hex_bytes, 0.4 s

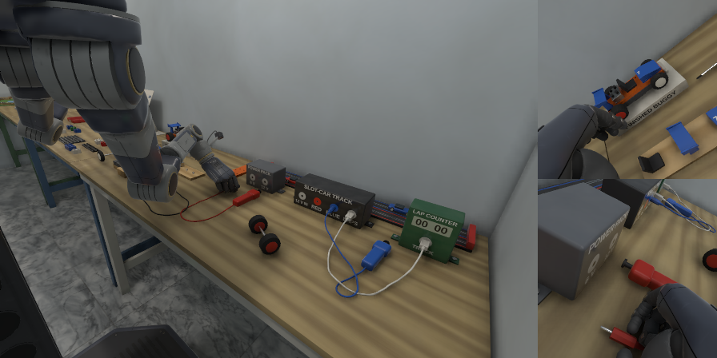R -130 418 820, 15 97 20, 80 0 -60, 9, tips 18 30 106, 18 63 107, 6 44 74, -10 40 66, -21 39 59. L -602 218 1103, 0 100 0, -62 0 -78, 96, tips 15 12 123, 21 -106 124, 4 -106 125, -13 -107 122, -28 -104 102. Base. Camera 414, 2 41 91, 100 -4 0

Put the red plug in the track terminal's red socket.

800800800800800800FC180782E8018127B8801800800800800800800800800800800800800800800800000800800800800800800800800800800800800800800800800800800
